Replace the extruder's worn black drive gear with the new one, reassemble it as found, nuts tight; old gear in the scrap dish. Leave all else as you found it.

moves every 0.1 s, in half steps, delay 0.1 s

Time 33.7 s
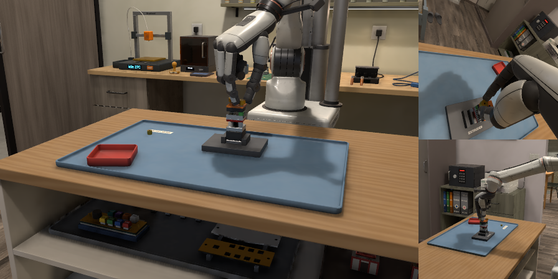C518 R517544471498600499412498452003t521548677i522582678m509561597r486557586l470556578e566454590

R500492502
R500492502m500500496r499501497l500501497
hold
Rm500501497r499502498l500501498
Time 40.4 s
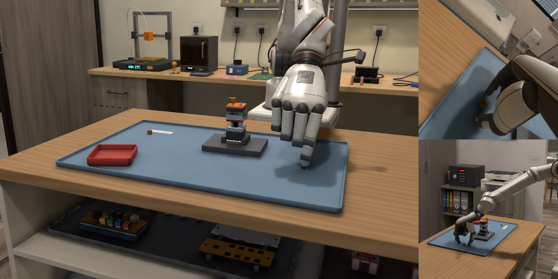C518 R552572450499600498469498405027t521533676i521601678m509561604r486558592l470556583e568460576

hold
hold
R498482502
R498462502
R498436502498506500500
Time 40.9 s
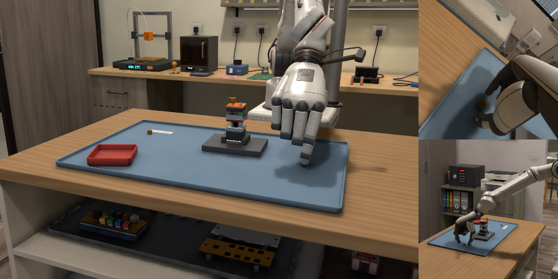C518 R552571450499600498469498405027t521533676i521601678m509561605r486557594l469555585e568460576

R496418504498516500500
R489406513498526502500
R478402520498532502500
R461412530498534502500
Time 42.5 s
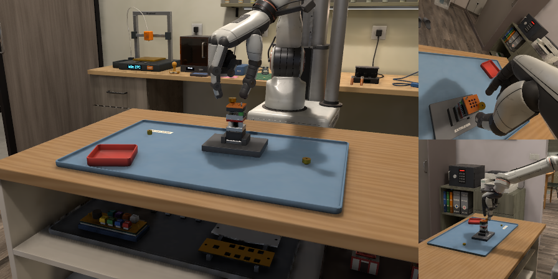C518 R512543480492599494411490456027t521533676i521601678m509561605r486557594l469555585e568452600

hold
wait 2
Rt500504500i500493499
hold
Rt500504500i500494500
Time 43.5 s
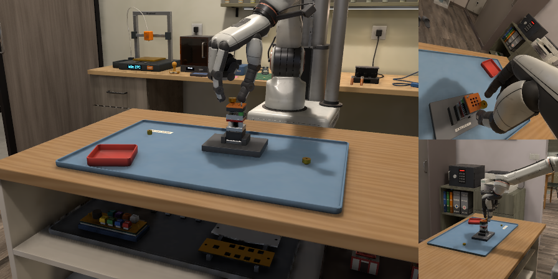C518 R512545480491599495411490456018t521538676i522593678m509561605r486557594l469555585e568452599

Rt500504500i500495500
Rt500504500i501495500
Rt500504500i501495500
Rt500504500i501495500
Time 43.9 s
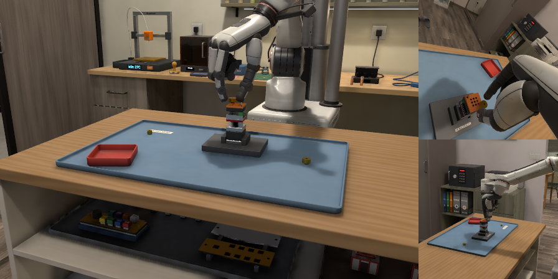C518 R513545480491599495411490456011t522543676i522588678m509561605r486557594l469555585e568452599

Rt500504500i500495500
Rt500499500i500495500
Rt500504499i500496499
Rt501511497i502490496m500500497r500501497l501501497
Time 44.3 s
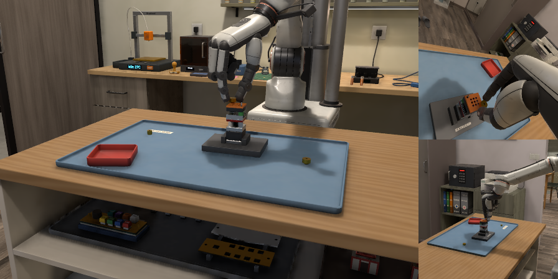C518 R513545480491599495411490456006t521545677i522582679m509561605r486557594l469555585e568452599

Rt502519495i503484494m500499495r500500496l501501496
Rt502519494i503483493m500500495r500500496
Rt502519494i503483494m500500495r500500496l501501496
Rm500500495r500500496
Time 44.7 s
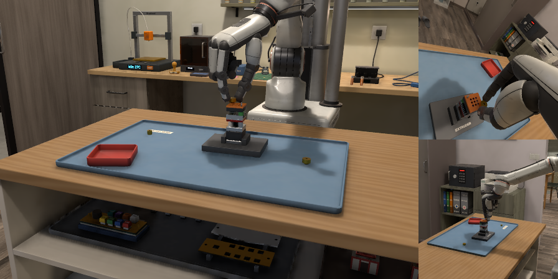C518 R513545480491599495411490457003t522547676i523581678m509561601r486557590l470556581e568452599

Rm500500496r500501496l501501497
Ri502482494m500500496r500501496l500501497
R500500502500498500500m500500496r500501496l500501497
R500500502500494500500m500500496r500501496l500501497
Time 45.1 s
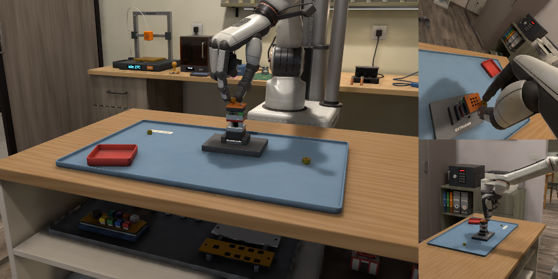C518 R513545480491599495411490456003t521547676i523581678m509562594r486558585l470558576e568452599

R498500502500486500500i503482493m500501496r499501496l500501497
R498500502500480500500
R500500502498476500500m500502498r499502498l500501498
R500500502498472500500
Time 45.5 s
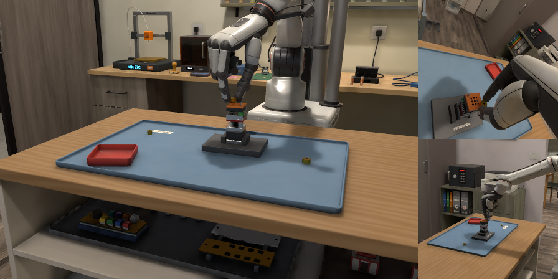C518 R512545480491599495415489448003t522547676i523581678m510563590r486559581l469559573e568452601

R500500502500470498500
R500500502500470498500
R500500502500472498500
R500500502500472500500
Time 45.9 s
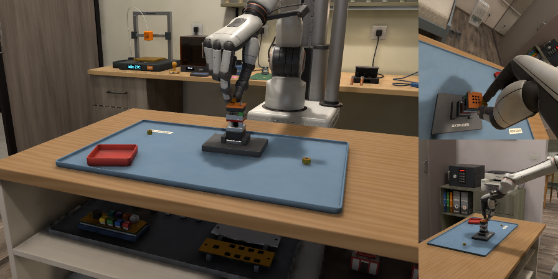C518 R513545480493599493431490428003t523548676i523581678m510564589r485560580l469560572e568451605

R500502502498470500500
R500500502498470498500
R500500502500470498500
R500502502500470498500t499517495r500501499
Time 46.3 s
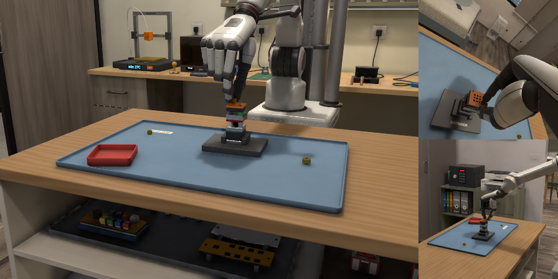C518 R513545480494599491449489415003t523548676i523580678m510564589r485560580l469560572e568451607

R500502502500472498500
R500500500500474500500
R500500502500478500500
R500502502500482498500
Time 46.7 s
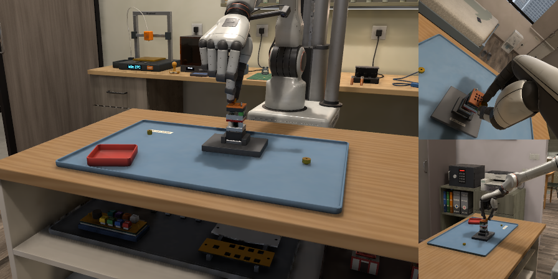C518 R513545480496599490468490406003t522547676i523580678m510564589r486561579l469560572e567451606

R500502502500490498500
hold
hold
Rt500514496i502487495
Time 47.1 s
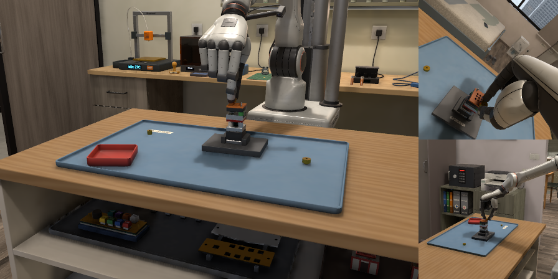C518 R513545480497599490474489404003t522547676i523580678m510564589r486561579l469560572e566451605

Rt500505499i501496499
Rt500499500i500501500
Rt500499500i500501500
Rt500498500i500501500
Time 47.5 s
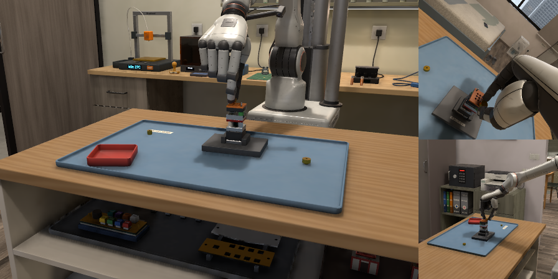C518 R513545480497599490474489404006t522546676i523582678m510564589r486561579l469560572e566451605

Rt500498500i500502500
Rt500494500i499507500m500499502r500499502l500499502
Rt500490500i498515499m499501505r500496504
Rt500488500i499515500m499500507r500499507l501497507
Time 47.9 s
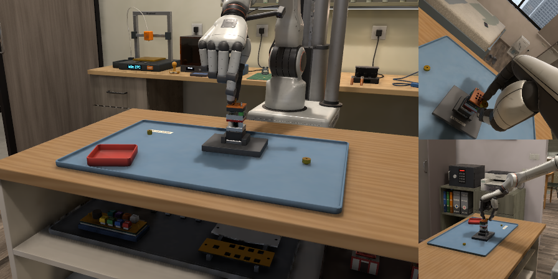C518 R513545480497599490473490404010t522543676i523585678m510564590r486560580l469560572e566451605

R500496500t500493500m500496508r500499505l502496506
Rm500498509r500499509l501498507
Rm500499507r500499507l501499505
Rm500501505r500500506l500501504
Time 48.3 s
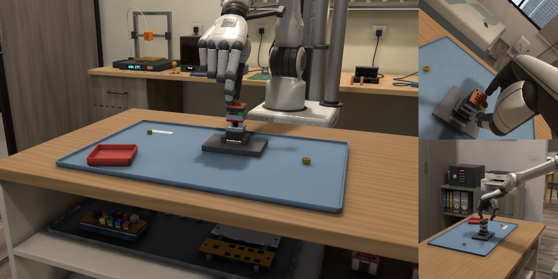C518 R513545480497599490473490404027t522533676i522600678m509561601r486557590l470555581e566451605

Rl500500503
hold
hold
R500498502500504500500
R500498502500512500500l501500500
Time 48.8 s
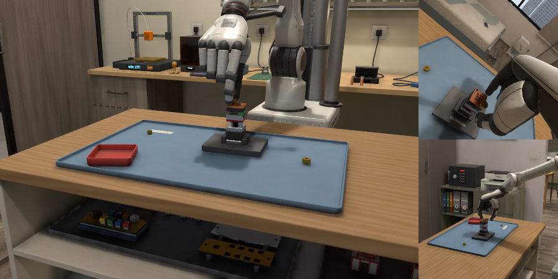C518 R513545480497599490473490404027t522532676i522600678m509562605r486557594l469555585e566451605

R500498504500520500500
R502498504500524500500
R500498502500528500500
R502498502500530500500
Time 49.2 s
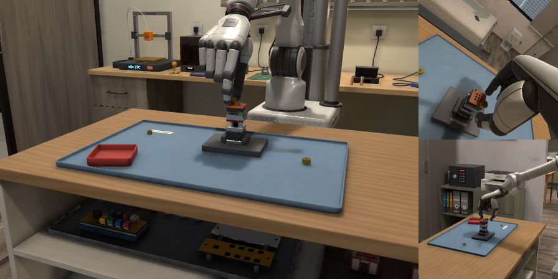C518 R513545480496599490461490409027t522532676i522600678m509562605r486557594l470555585e567451607

R500498502500532502500
R500498502500534502500
R500500500500536502500
R500500500500534502500
